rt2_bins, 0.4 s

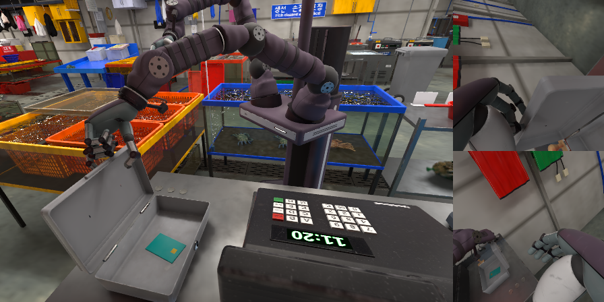R 566 -112 364, -1 87 -50, 99 -6 -12, 114, tips 15 -24 137, 21 109 141, 4 109 141, -13 110 136, -28 111 118. L 867 287 209, 30 63 -71, -82 55 14, 36, tips 15 -6 129, 15 -79 130, 7 -35 80, -9 -32 70, -22 -32 63. Camera 857 772 476, -44 -75 -49, -85 52 -4

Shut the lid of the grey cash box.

0 128 128 128 128 128 128 0 128 128 128 128 128 128 128 128 128 128 128 128 128 128 128 106 171 119 116 115 131 176 128 128 128 128 128 127 128 128 128 128 128 128 128 128 128
